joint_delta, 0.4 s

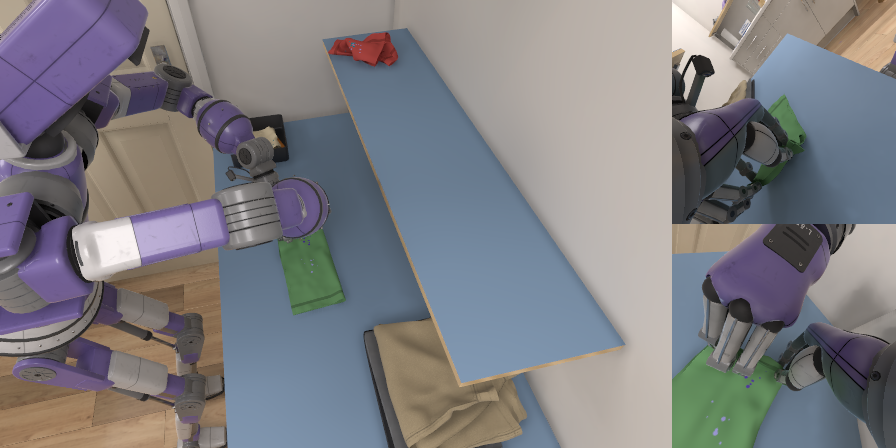R joints 115 -2 -139 71 -15 11 100, 509 122 817, 18 2 -98, -1 100 2, 2, tips 19 44 122, 23 59 126, 4 65 125, -13 68 122. L joints 71 56 -77 109 -99 38 130, 420 115 817, 22 -4 -98, -2 100 -4, 4, tips 16 -42 124, 20 -57 124, 4 -65 125, -12 -68 122. Torso joints 452. Base. Camera 416 -625 1700, 13 64 -76, 97 -23 -3

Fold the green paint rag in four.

R547557509569498508483498t500508497i498487495m500500500r500500500 L532475510537452551597496t505482493i499514494m500500500r500500500 B500500500
